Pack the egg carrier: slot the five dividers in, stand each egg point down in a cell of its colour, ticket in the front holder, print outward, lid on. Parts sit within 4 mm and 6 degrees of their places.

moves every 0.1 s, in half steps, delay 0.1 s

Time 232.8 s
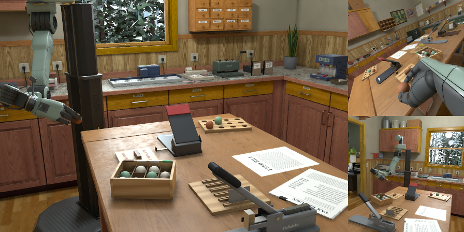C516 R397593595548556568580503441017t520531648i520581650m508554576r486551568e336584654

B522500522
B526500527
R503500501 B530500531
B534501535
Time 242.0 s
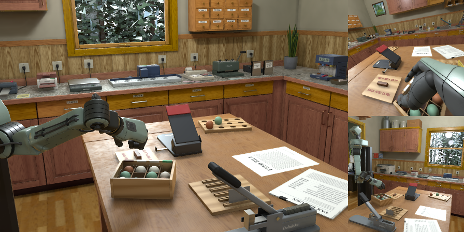C516 R464598530478575563595503530026t519525648i520588650m508552589r486548579e372586504

R505432504474540494500
R511426505472544495500
R516426506469544497500
R525432505470544501500
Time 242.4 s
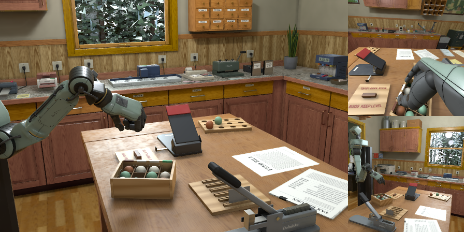C516 R466584530500587550600501498026t519525648i520588650m508552589r486548579e369589509

R537438504471544503500
R547450504470542506500
R559466505471542508500
R567482505471542510500
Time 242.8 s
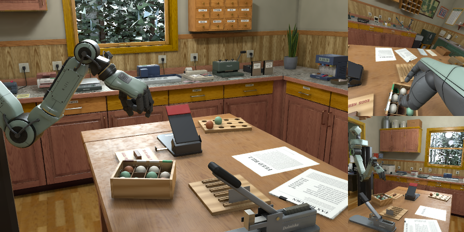C516 R475572530510595528594500465026t519525648i520588650m508552589r486548579e380583518

R569494506471542515500
R569498506473542514500
R564500505477536513500
R556500503480532514500
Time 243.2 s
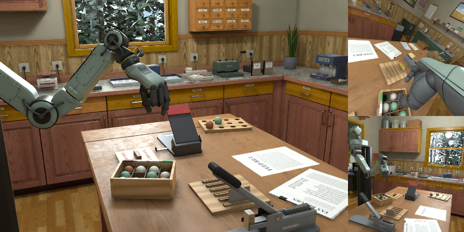C516 R490570530506600507578499438026t519525648i520588650m508552589r486548579e393571530

R536500502487522509500
R514502503
hold
hold
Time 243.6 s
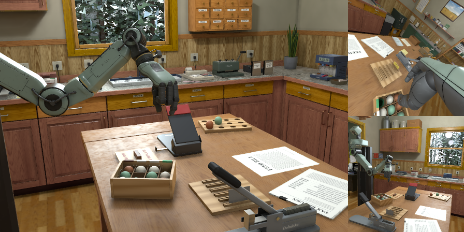C516 R496570530501600499570498428026t519525648i520588650m508552589r486548579e401561535

R499500498
hold
hold
B496500497
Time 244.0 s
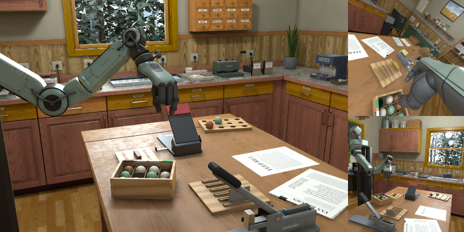C516 R496570530501600499570498428026t519525648i520588650m508552589r486548579e401561535

B491500491
B485500486
B480500482
B474500478
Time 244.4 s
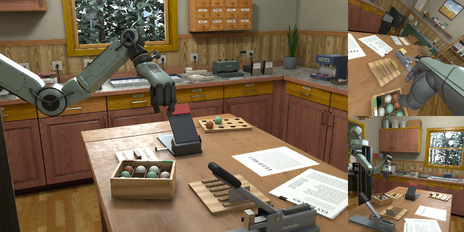C516 R494570528501600499567498426026t519525648i520588650m508552589r486548579e399561536

B469501473
B465501468
R497500499 B460501464
B456501460
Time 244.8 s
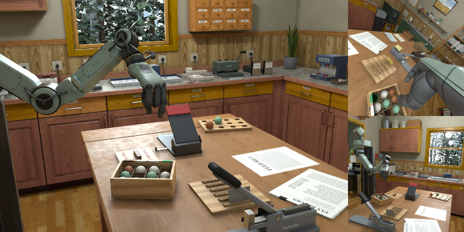C516 R486570525501600499561498420026t519525648i520588650m508552589r486548579e393561540

B452502455
R500498500 B448502451
B445503449
B442503446
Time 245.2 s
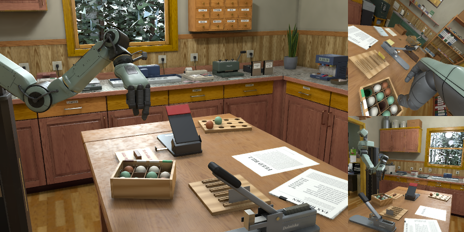C516 R474570520501600499549498413026t519525648i520588650m508552589r486548579e385561549

B440503445
B438503443
B437504441
B435504440
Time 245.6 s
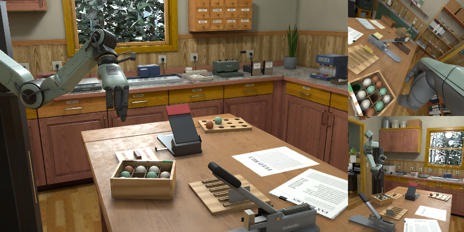C516 R459570517501600499533498405026t519525648i520588650m508552589r486548579e376561560

B435504441
B435504441
B436504441
B436504442
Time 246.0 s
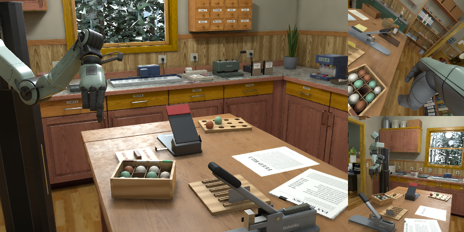C516 R440570517501600498512498401026t519525648i520588650m508552589r486548579e367561579

B438504443
B440504445
B443503448
B445503451
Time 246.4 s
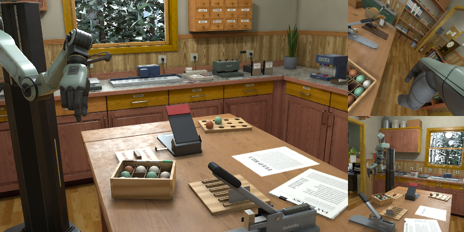C516 R426570519500600498497498400026t519525648i520588650m508552589r486548579e364561590

B449503453
B452503456
B456502461
R500500500 B460502466
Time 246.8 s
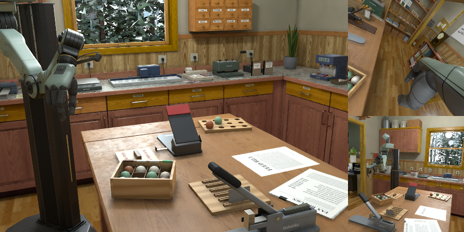C516 R413570524500600498482498402026t519525648i520588650m508552589r486548579e362561603

B465502470
B470501475
R501502497 B475501481
B480501485
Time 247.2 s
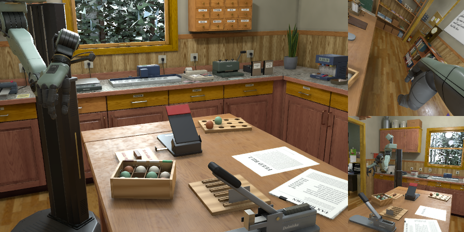C516 R406570528500600498473498404026t519525648i520588650m508552589r486548579e363561612

R502500499 B486501489
B491501494
hold
B495501503
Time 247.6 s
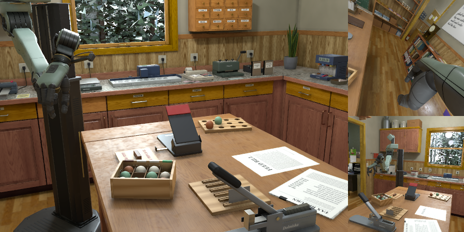C516 R405570530500600498470498405026t519525648i520588650m508552589r486548579e364561616

B488500510
B478500521
R507496510 B469499534
B461499544
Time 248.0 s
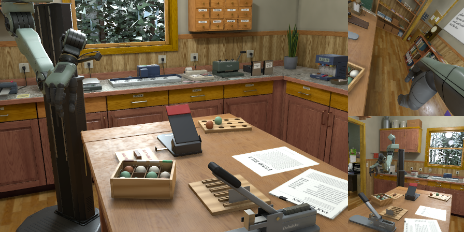C516 R413570537500600499473499404026t519525648i520588650m508552589r486548579e368561621

B454498551
R501500502 B448497557
B444496561
B441496562
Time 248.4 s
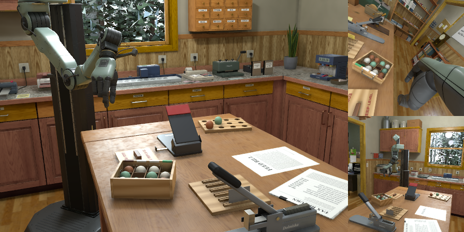C516 R446570570500600499487499401026t519525648i520588650m508552589r486548579e388561644

R501498504 B440495562
B439495562
B441495558
B444496554
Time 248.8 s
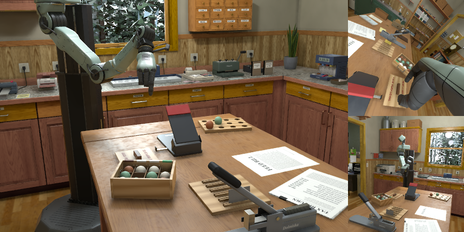C516 R481570618500600498505498400026t519525648i520588650m508552589r486548579e410561680

B448496549
B454497543
B460497536
R497500495 B468498528
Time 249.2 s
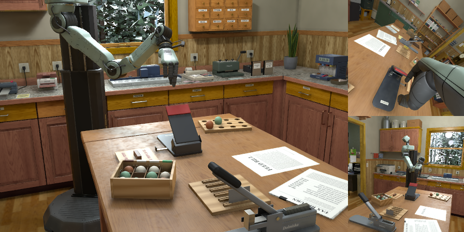C516 R502570662500600498520498402026t519525648i520588650m508552589r486548579e423561713

R497500495 B477498519
R497500492 B486498511
R496502491
hold
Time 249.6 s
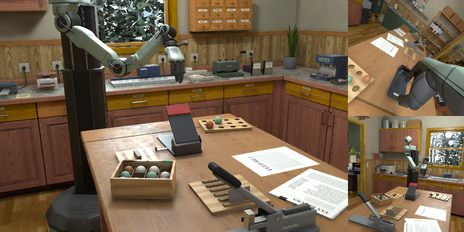C516 R508570679501600498526498403026t519525648i520588650m508552589r486548579e427561729

hold
hold
hold
hold
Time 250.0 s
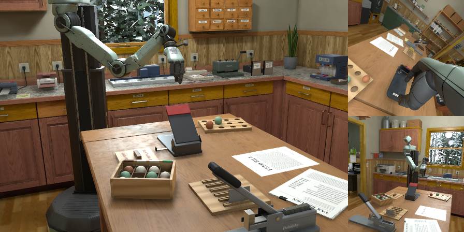C516 R507570677501600499525498403026t519525648i520588650m508552589r486548579e427561729

R500498500
hold
hold
hold
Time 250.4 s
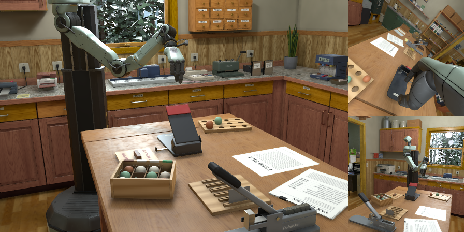C516 R508570678501600498526498403026t519525648i520588650m508552589r486548579e427561729

B501500501
B506500506
B516500515
B528501528
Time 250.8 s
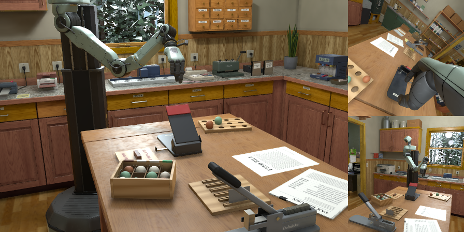C516 R508570677501600498526498403026t519525648i520588650m508552589r486548579e427561728

R501502494 B538502543
B545503551
B551504555
B556504557
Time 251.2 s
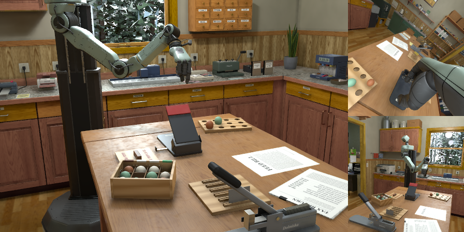C516 R519570677501600499538498407026t519525648i520588650m508552589r486548579e433561717

R500500500 B558505557
B558505556
B555505552
B550504545
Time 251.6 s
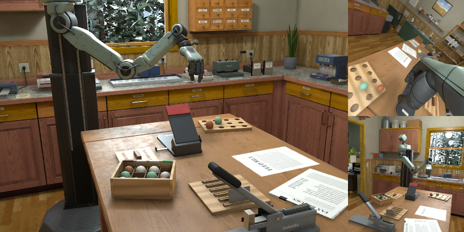C516 R531570680501600499551498414026t519525648i520588650m508552589r486548579e439561709

B544504538
B536503529
R498498501 B526502519
B514502509
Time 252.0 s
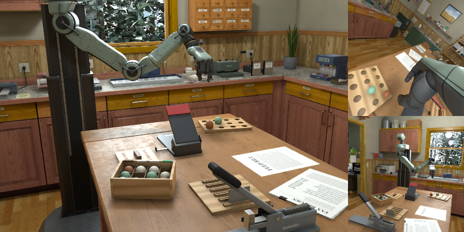C516 R541570683501600499560498420026t519525648i520588650m508552589r486548579e447561701

R497498499
hold
hold
hold
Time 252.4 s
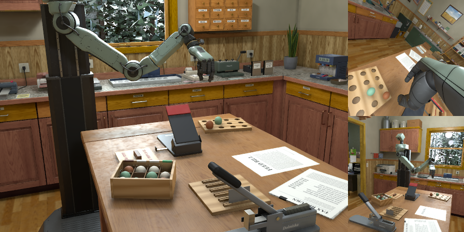C516 R542570683501600499561498421026t519525648i520588650m508552589r486548579e448561698

R501502497
hold
hold
hold
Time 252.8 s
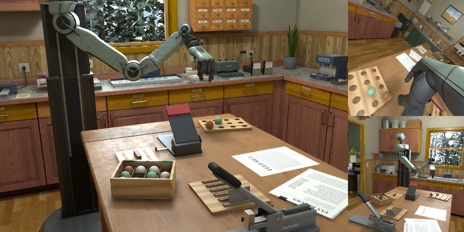C516 R542570683501600499561498421026t519525648i520588650m508552589r486548579e448561699

hold
hold
R512524479 B500500500
R521548464
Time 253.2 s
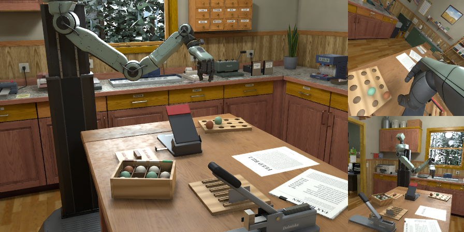C516 R542571683501600499561498421026t519525648i520588650m508552589r486548579e448561699

R518572463
R514586474
R509594484
R506596491499498498500
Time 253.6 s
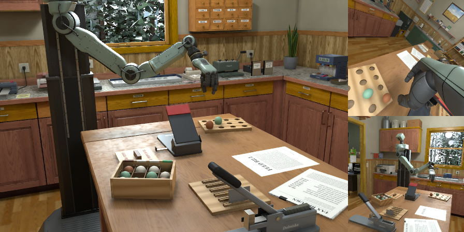C516 R546590675501600499561499421026t519525648i520588650m508552589r486548579e444566694

R503598493
R502596496
R501584497
R499568498
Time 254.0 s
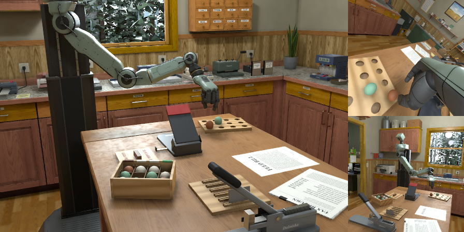C516 R547608675501600499562499421026t519525648i520588650m508552589r486548579e441570694

R500548500
R500532500
R500514500
hold
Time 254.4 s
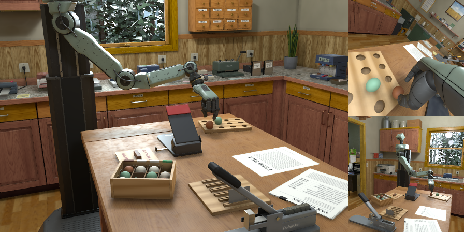C516 R547618674501600498562498421026t519525648i520588650m508552589r486548579e439572694

hold
R498516501500498500500
R498534501
R499540498
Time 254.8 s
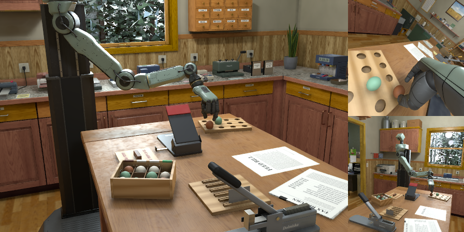C516 R547620674501600499562498422026t519525648i520588650m508552589r486548579e438572694

R499534498
R498520501
hold
hold
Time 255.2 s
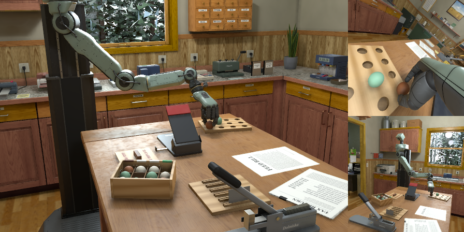C516 R547626674501600498562498422026t519525648i520588650m508552589r486548579e438573694

Ri500499500
Rt500504500i500496500
hold
Ri500496500
Rt500503500i500496500
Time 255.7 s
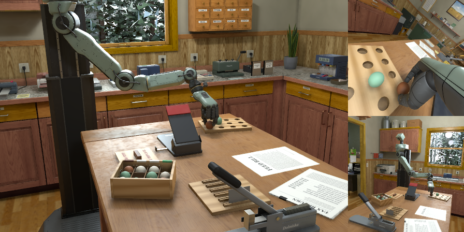C516 R547626674501600498562498422022t519528648i520585650m508552589r486548579e438573694

Ri500496500
Rt500503501i500501500
Ri500501500
R500500500t500504499i501493498
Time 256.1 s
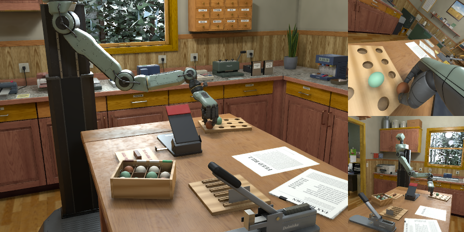C516 R547626674501600498562498422018t520530648i520583650m508552589r486548579e438573694

Rt501511497i502485497m500500497r500500497
Rt502517495i503480495m500500496r500500496
hold
Rt502518495m500500496r500500497
